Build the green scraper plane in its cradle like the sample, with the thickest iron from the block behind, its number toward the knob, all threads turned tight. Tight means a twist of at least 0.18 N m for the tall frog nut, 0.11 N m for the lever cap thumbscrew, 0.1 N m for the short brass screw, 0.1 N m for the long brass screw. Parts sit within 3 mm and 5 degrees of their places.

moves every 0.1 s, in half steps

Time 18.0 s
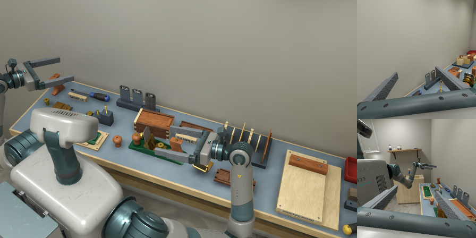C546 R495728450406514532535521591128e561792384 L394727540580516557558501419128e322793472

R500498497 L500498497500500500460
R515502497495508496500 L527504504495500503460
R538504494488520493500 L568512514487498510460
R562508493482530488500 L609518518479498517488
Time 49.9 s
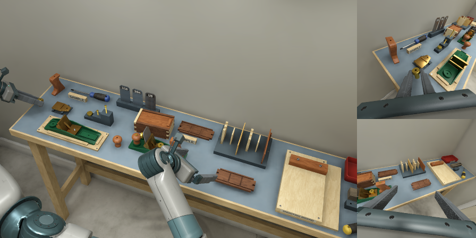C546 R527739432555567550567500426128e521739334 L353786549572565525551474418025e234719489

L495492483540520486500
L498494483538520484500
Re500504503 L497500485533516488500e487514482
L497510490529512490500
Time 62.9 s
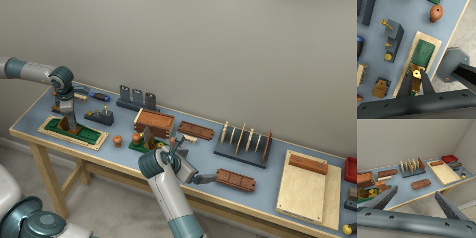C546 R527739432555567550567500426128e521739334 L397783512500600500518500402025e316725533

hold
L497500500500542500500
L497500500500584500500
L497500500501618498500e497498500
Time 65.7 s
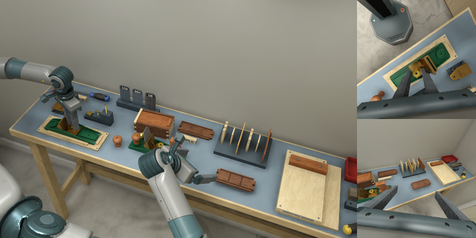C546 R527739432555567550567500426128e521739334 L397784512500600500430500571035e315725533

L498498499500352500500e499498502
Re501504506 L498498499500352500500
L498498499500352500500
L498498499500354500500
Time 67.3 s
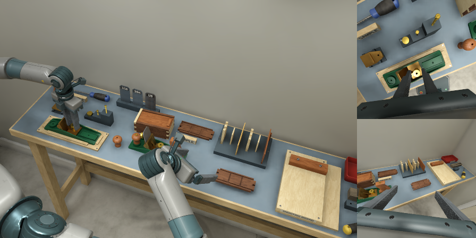C546 R527739432555567550567500426128e521739334 L397783512500600500587500450035e315725533

L498500499500352500500e503498500
Re501504506 L498498499500352500500
L497498500500368500465e503496500
Re502510507 L498498499500444500500
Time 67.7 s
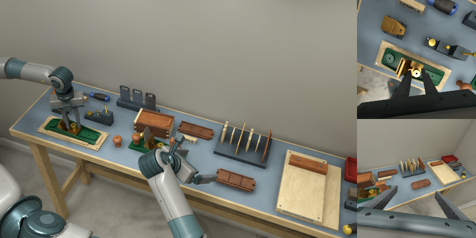C546 R527739432555567550567500426128e521739333 L397784512500600500596500530025e315725533

L497498500500534500500e503498500
L497498500500604500500
L497498500500634500500
L497498500500644500500
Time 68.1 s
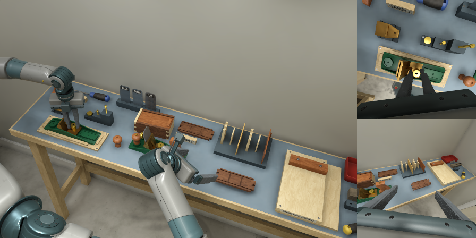C546 R527739432555567550567500426128e521739333 L397784512500600500600500506025e315725533

L497498500500646500500e499498502
Re502508507 L497498500501648498500
L498498499501648498500
L498498499501648498500
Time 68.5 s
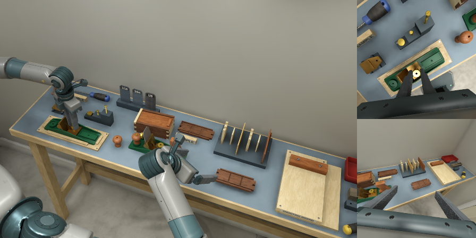C546 R528739432555567550567500426128e521740334 L397784512500600500565500424025e315724533

L498500499501646498500
L498500499500646500500
L498500499500648500500
L498500499500648500500
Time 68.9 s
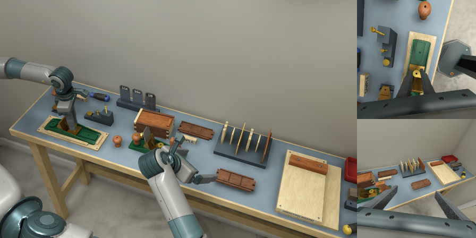C546 R527739432555567550567500426128e521740334 L397784512500600500488500401025e315725533

L498498499501648498500e500496500
L498498499501648498500
L498500499501648498500
L498500499503648500500
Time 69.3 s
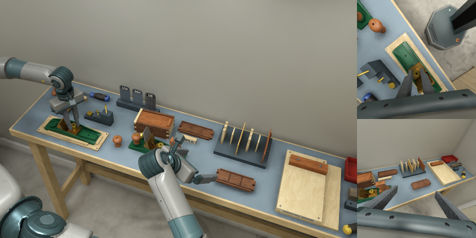C546 R527739432555567550567500426128e521740334 L397784512500600500419500442025e315725533

L498500499503648500500
L498498499500648500500
L498498499500646500500
L498498499500646500500e503498500
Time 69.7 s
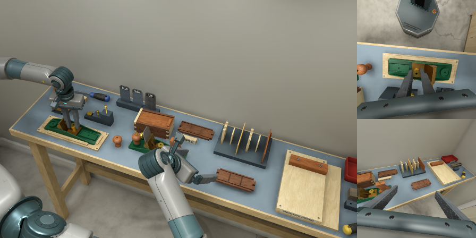C546 R527739432555567550567500426128e521740334 L397784512500600500402500521025e315725533

L498498499500648500500
L498498499500648500500
L498498499500640500500
L498498499500602500500
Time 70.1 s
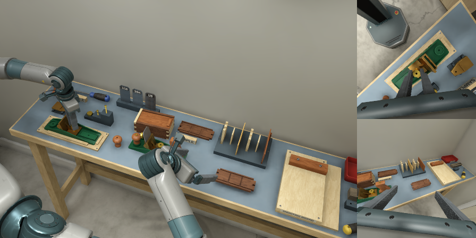C546 R527739432555567550567500426128e521739333 L397784512500600500441500581025e315725533

hold
hold
hold
hold
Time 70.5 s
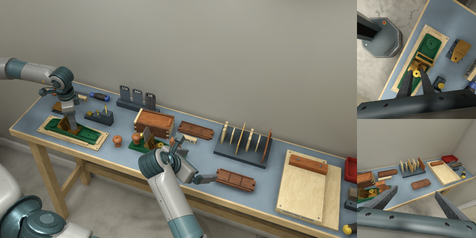C546 R527739432555567550567500426128e521739333 L397784512500600500471500596025e316725533

hold
L497498500500454500510
L497498500500408500500
L498498499500372500500
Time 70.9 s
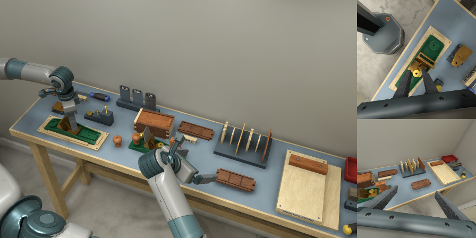C546 R527739432555567550567500426128e521739333 L397784512500600500453500588035e316726533

L497498498500358500500
L497498498500354500500e503500500
L497498500500354500500
L497498500500354500500
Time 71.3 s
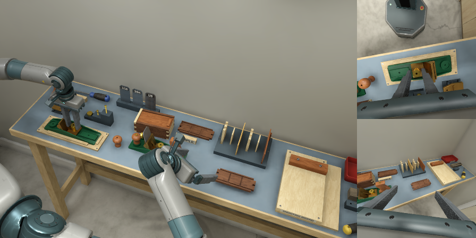C546 R527739432555567550567500426128e521739333 L397784512500600500404500527035e316726533

L498498499500352500500
L498498499500352500500e499498502
L498498499501352498500
L497498500501352498500
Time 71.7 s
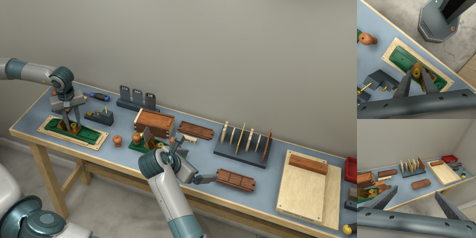C546 R527739432555567550567500426128e521739333 L397784512500600500410500457035e316726533

L497498498498352499500
L498498499498354499500
L498500499498354499500
L498498499500354500500
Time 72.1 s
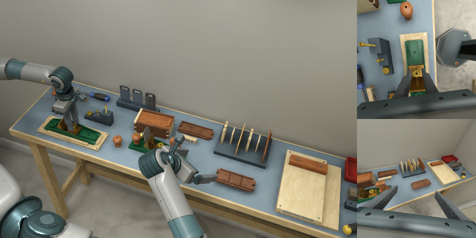C546 R527739432555567550567500426128e521739334 L397784512500600500471500404035e315726533

L498498499500352500500e503500500
L498498499500352500500
L497500500500352500500
L496500499500352500500
